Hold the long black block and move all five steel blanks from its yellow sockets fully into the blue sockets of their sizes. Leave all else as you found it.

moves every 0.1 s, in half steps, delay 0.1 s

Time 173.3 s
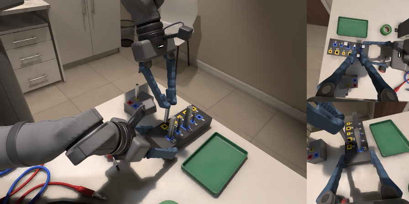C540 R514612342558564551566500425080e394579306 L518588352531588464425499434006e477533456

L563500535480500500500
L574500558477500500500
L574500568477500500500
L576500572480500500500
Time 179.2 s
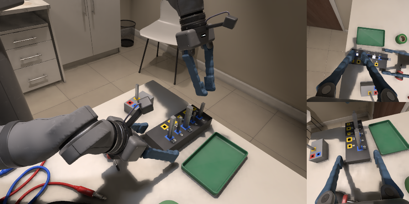C540 R512610340558564550565500424105e392579305 L543583365532588465425500433027e478530458

R455422461 L476446575500500500540
R453414459500498500500 L475456579500500503521
R457414465 L476462577
R466428472 L480468563
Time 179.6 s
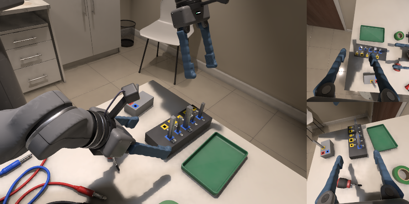C540 R504596334558564550565500424105e386575294 L539573378532588465425500433080e479525474

R477446480e489480474 L485478546
R487468490 L489488527
hold
R498494499
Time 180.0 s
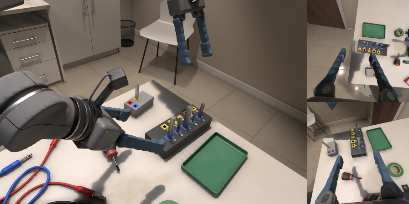C540 R501589331558564550565500424105e384572291 L537570384531588465425500433080e479523480

hold
hold
hold
hold
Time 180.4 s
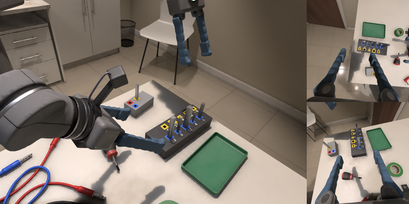C540 R501588331558564550566500425105e384572291 L537570384531588465425500433080e479523481

hold
hold
hold
hold
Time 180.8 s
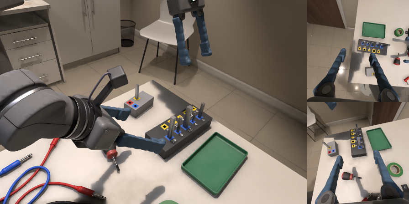C540 R501588331558564550566500425105e384572291 L537570384531588465425500433080e479523481

hold
hold
hold
hold
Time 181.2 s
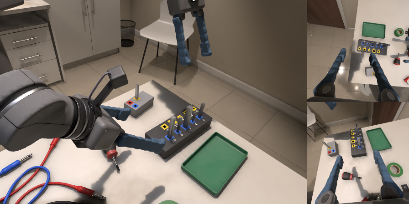C540 R501588331558564550566500425105e384572291 L537570384531588465425500433080e479523481

done
